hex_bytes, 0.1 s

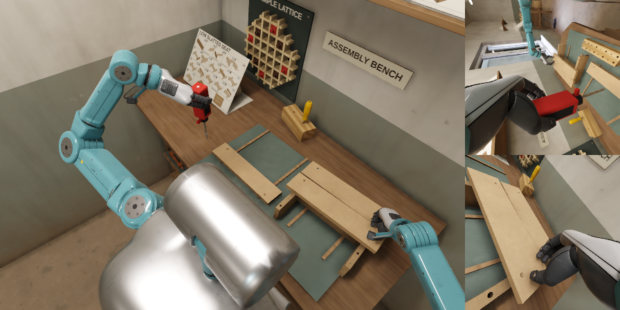R 459 821 371, 0 100 0, 32 0 95, 28, tips 15 25 125, 24 68 125, 6 68 126. L -99 508 648, 50 62 61, -77 0 64, 36, tips 16 -21 124, 24 -72 126, 6 -71 125. Base. Camera 959, 0 77 64, 100 0 0

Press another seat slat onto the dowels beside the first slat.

7FE80083B800800800B59800800800800800800800800800800800800800800800C9B800800800800800800800800800800800800
